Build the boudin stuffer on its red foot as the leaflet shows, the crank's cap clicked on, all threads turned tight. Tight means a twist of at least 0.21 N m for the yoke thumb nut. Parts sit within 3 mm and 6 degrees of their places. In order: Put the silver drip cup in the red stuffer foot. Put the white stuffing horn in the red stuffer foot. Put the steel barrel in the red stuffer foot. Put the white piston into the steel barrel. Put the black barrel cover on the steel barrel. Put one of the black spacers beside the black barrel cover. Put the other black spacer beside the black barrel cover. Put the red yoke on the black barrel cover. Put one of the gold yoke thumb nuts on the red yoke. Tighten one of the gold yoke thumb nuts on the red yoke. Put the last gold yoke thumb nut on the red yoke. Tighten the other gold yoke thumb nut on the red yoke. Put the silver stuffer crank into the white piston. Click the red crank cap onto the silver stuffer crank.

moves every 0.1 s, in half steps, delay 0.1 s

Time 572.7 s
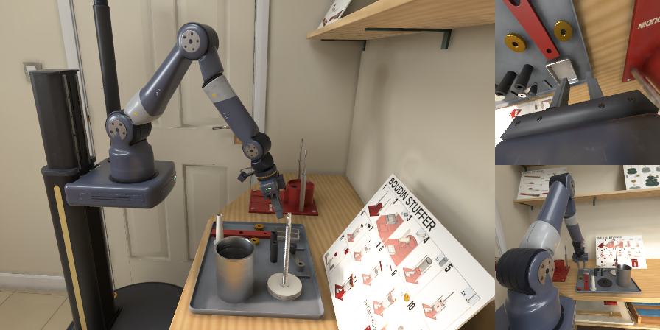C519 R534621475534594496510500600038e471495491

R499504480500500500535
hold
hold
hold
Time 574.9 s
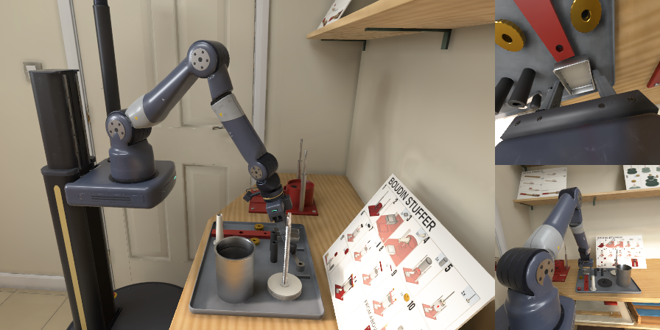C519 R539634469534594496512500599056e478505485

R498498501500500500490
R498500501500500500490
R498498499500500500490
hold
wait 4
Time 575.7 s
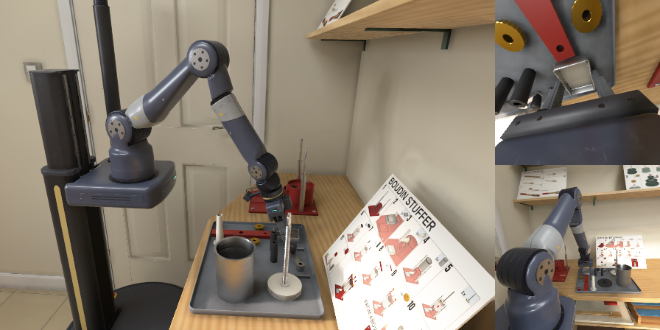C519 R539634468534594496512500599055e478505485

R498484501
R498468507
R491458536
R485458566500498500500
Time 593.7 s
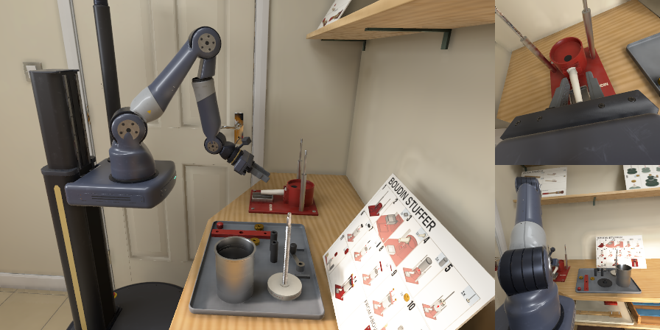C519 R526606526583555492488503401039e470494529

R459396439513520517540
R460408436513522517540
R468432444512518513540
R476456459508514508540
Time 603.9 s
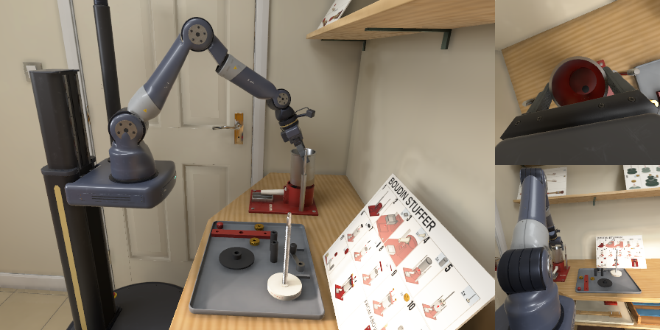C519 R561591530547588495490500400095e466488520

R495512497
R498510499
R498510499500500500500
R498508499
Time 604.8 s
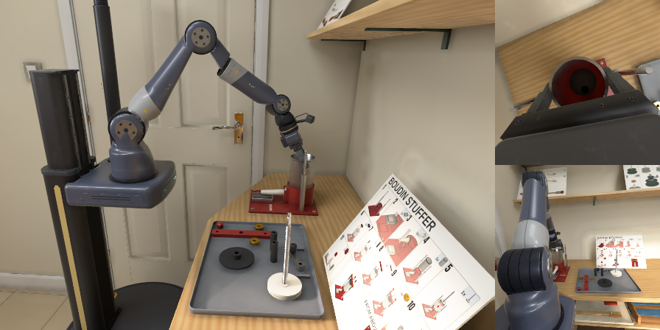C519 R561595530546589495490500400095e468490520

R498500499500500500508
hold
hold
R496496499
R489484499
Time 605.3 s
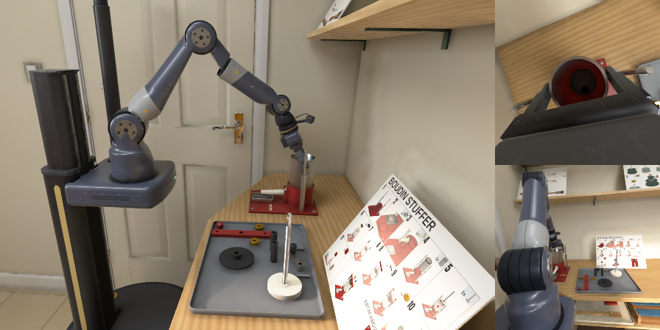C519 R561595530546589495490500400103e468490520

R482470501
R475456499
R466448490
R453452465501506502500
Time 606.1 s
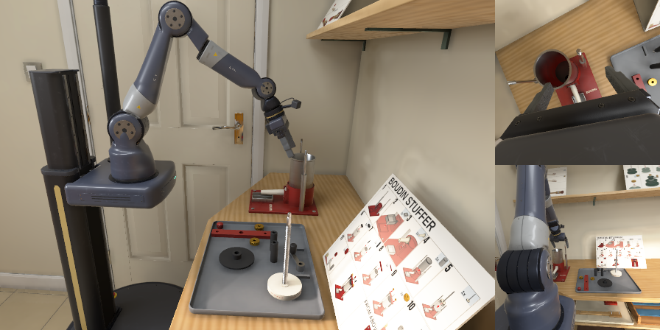C519 R544580515544589491480500402103e452478514

R441474381501528504460
R446478378499532504460
R453480374499534502460
R459484370498534501465
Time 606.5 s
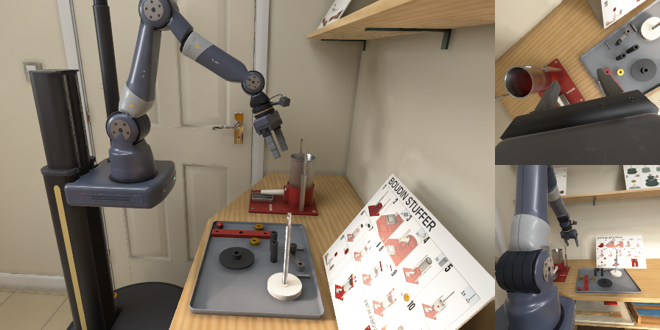C519 R533575489539590483459500409069e441474507

R463488371498532501500
R469492372498532501500
R475494368498532499500
R481498368498530499500
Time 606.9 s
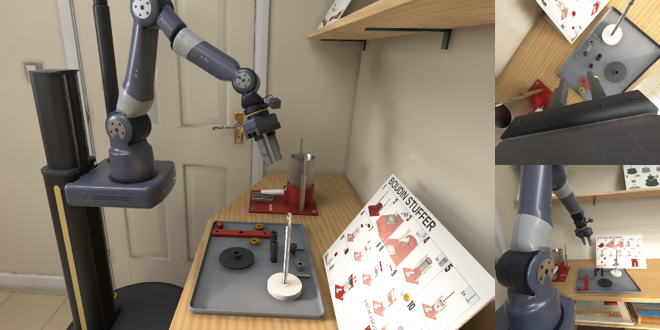C519 R525572461534590473439500421038e438473501

R485500367496530499500
R492504372496526499500
R498508376497522497500
R503512396497516497500
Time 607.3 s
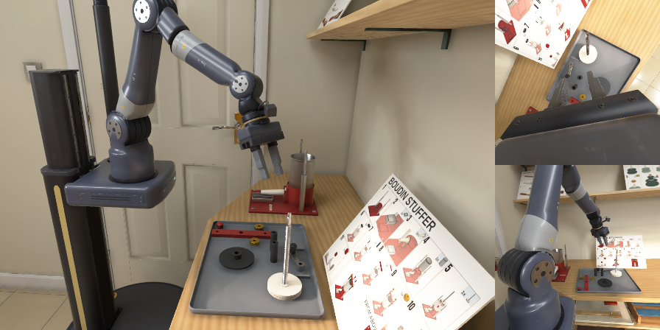C519 R523573433529589466424500435038e442476491

R507516417498510499500
R509524450498506499500
R507530479
R502520493
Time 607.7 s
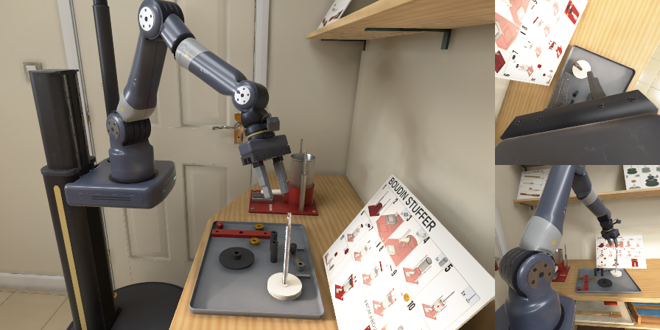C519 R525578418528589463420500440038e448481482

hold
hold
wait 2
R501500502
R501500504
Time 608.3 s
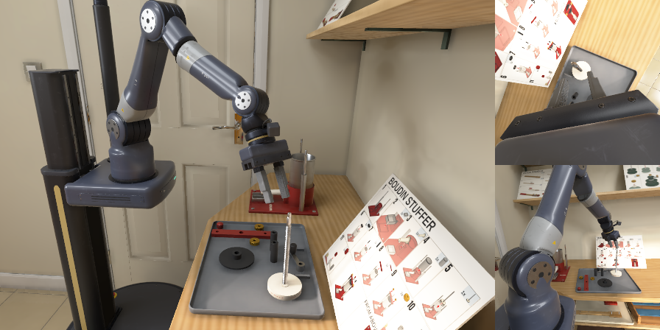C519 R525579417528588462420500440038e450482481

hold
hold
R498498501
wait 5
R503514495
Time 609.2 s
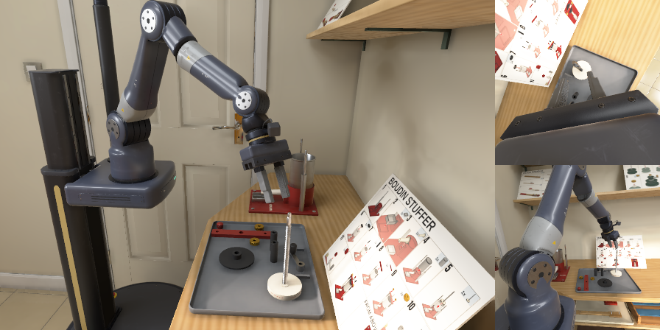C519 R525580418528588462420500440038e450482481

R509530487
R516546481
R517554477
R518560474
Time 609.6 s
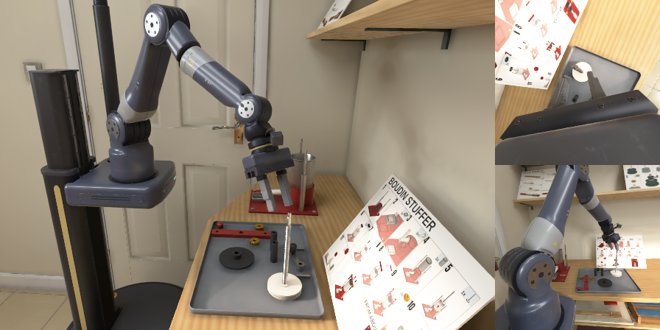C519 R527585416528588462420500440038e453486478

R517554477
R512542482
R507526488
R503512495
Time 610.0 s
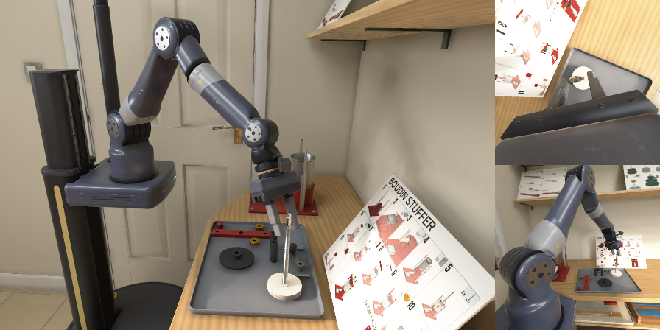C519 R531597411528589463420500440038e460493472

hold
hold
R498498501500500500462
R498498501
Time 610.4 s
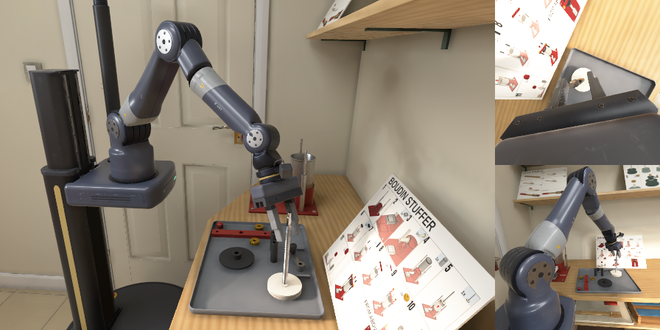C519 R531599410528588462420500440038e461495471

hold
hold
hold
hold
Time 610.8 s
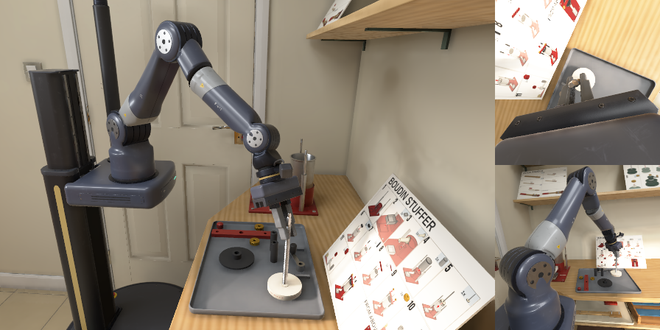C519 R531599410528588462420500440011e461495471

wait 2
R496482501
R491462505
R473436516500496500500
R454420535501490502500
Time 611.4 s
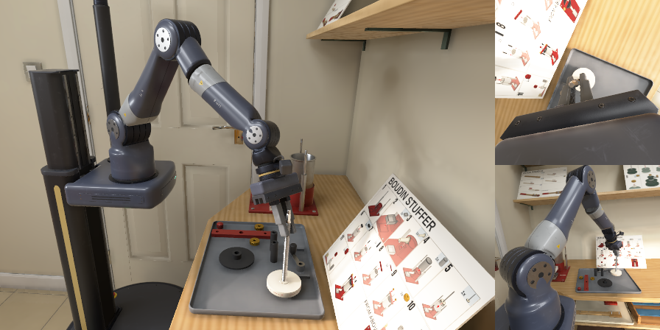C519 R531596410527589463420500440011e460493472

R451410563501486502500
R461414587501484502500
R476422604500482500500
R488428615500480500500
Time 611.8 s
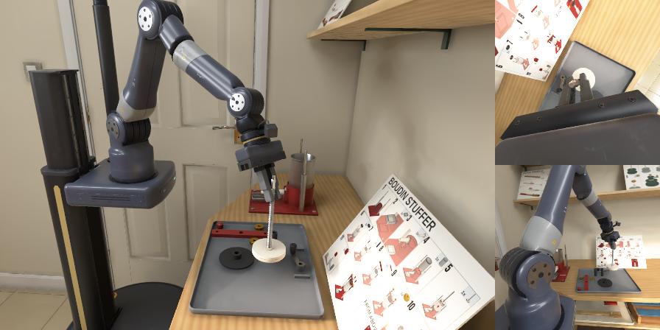C519 R522578422529589466426499433011e446480483

R498436623502478501500
R506444623502476501500
R515448624502476499500
R520452627500476500500
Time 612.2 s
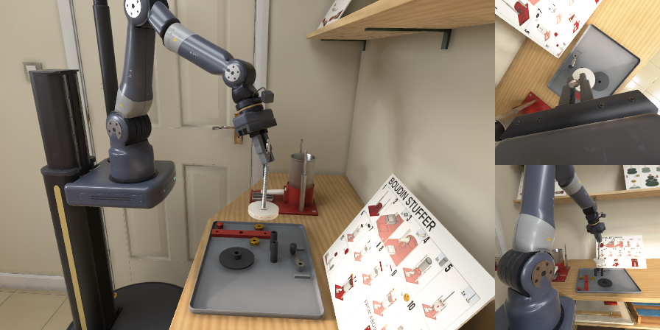C519 R521565448534590472437499422011e434472498

R525456630500474500500
R528460627502474499500
R534462627501474498500
R541464628499474498500
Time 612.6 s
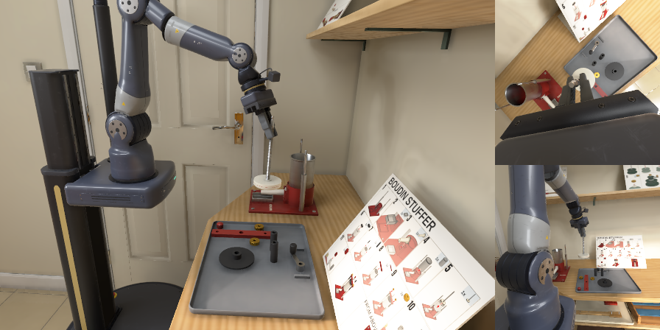C519 R525555475538590479452499412011e427470506

R545466629499476498500
R548470626501476498500
R556474622501478496500
R563478620499480496500
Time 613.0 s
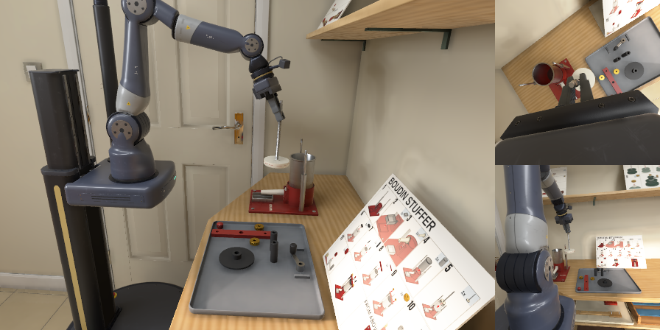C519 R534549502542590486469499405011e429470510

R573484609499482496500
R573490588499484498500
R572496559501488498500
R564502537501492498500
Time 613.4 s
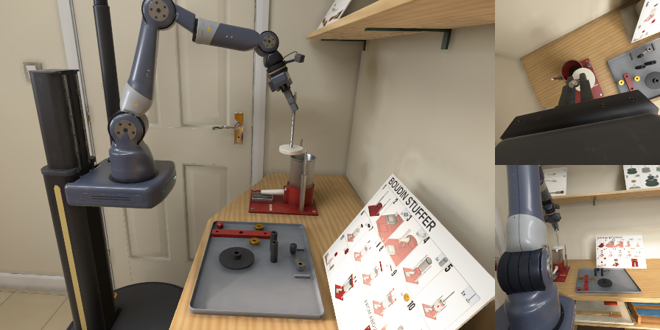C519 R549546525545589491482499402011e441474516

R542514516
R518520505499498498500
R504512499
hold
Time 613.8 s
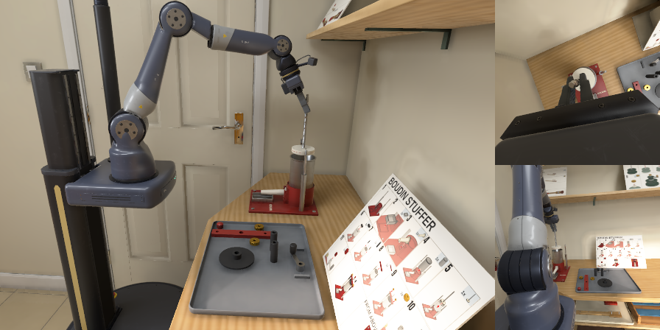C519 R559549531546589493486499401011e451478518

hold
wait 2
R495496497
R495496495
hold
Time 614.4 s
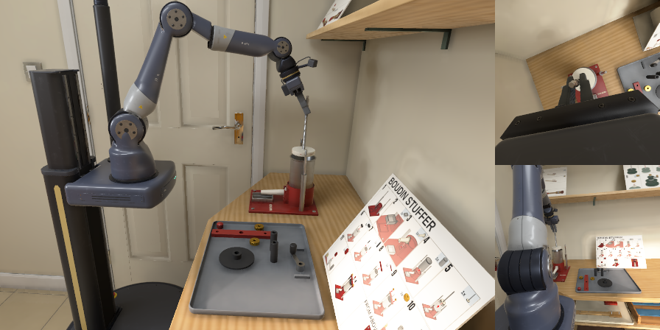C519 R559550530546588493486499401011e451478518

hold
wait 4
R498504499
R498512499500502500500
R498514499
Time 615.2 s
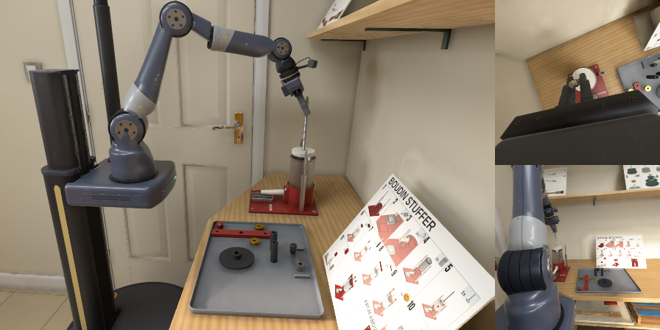C519 R559551530546588493486499401011e451478518

R498512499
R497510497
R497510497
hold
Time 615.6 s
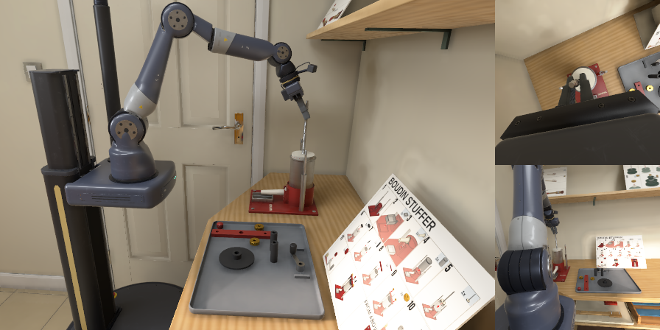C519 R559554530546589492485499401011e452479518

hold
R498496499
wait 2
R498510499
R498526499
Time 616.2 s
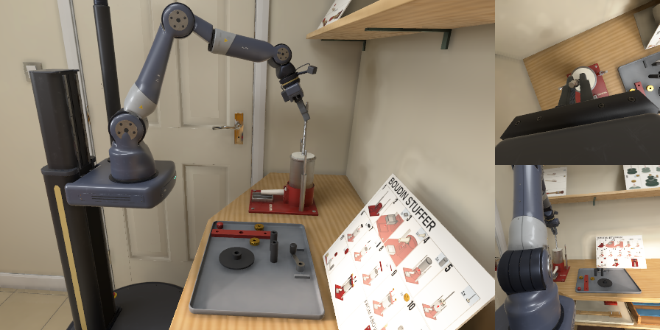C519 R559555530546589492485499401011e452479518

R496546499
R496558499
R496564499
R498564499
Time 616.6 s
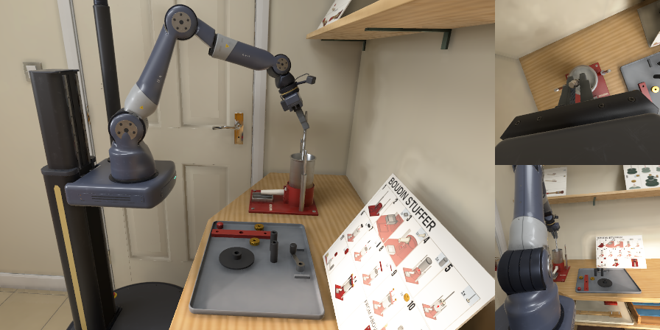C519 R559563530546588492485499401011e455480519

R498564499
R496558499
R496540499
R496526499500500500513
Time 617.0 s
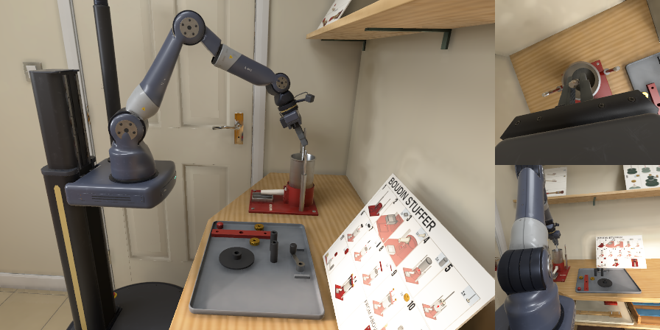C519 R559579530546588492485499401011e460484520

R498510499
hold
hold
hold
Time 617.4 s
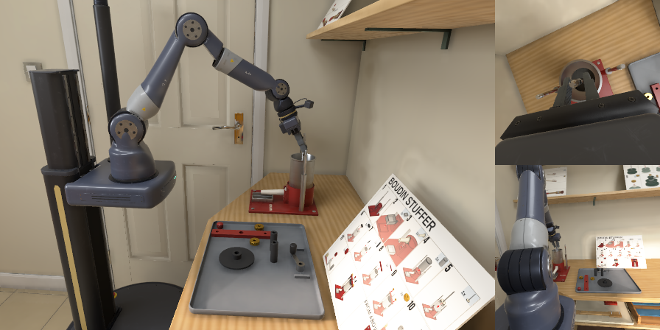C519 R559583530546588492485499401024e462485520

hold
R491484498
R484470500
R474454503
R466448499
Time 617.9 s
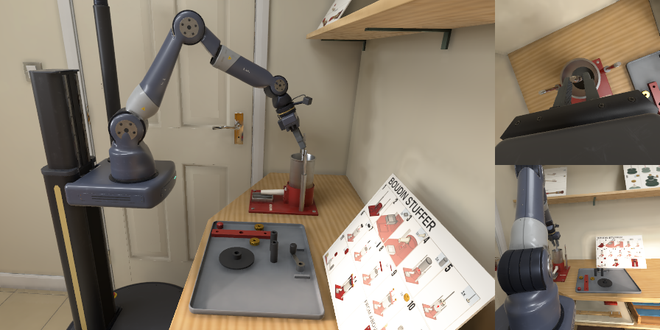C519 R557579530546588492485499401024e459483520

R459458478502504501500
R452478451503510503500
R444500424503518503500
R435516406503526505527
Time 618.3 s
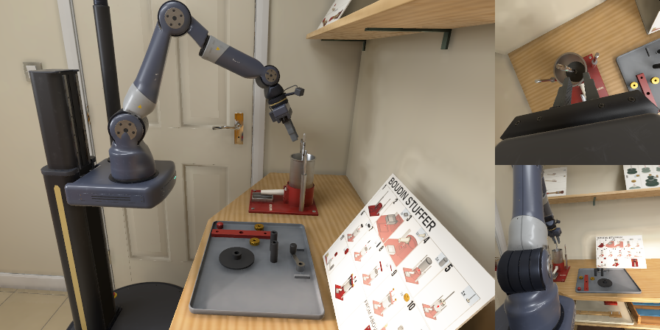C519 R548572524545589491480501402024e450478517

R430532395504532507500
R430542395502534506500
R433550398502538506500
R435554399502542506500
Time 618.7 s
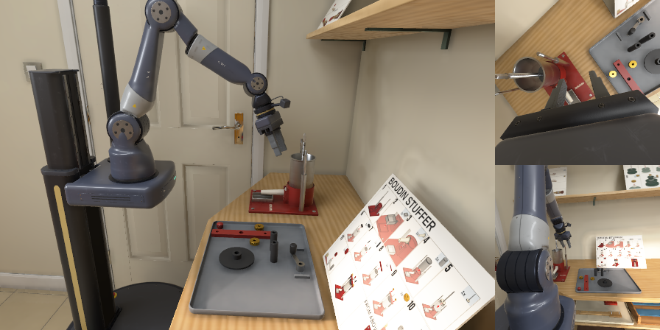C519 R534579501538591484457502410050e444475511

R438558401502542506500
R438560401499542504500
R440562402499542502500
R443562404498542501500
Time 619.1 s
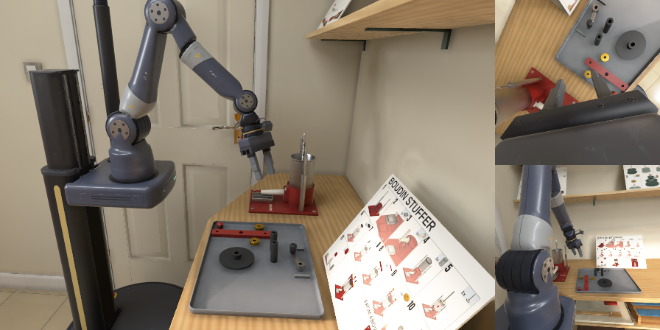C519 R522591482529592475434501425051e446476505

R443564404496540501500
R442564402496538499500
R445562405496532499500
R449558410496528499500
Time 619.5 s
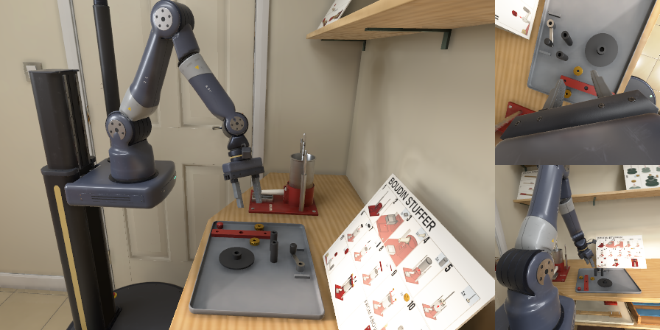C519 R508606458520592465413500451051e453480495

R457552425496520499500
R467544440498514499500
R484538463
R497532482498502501500
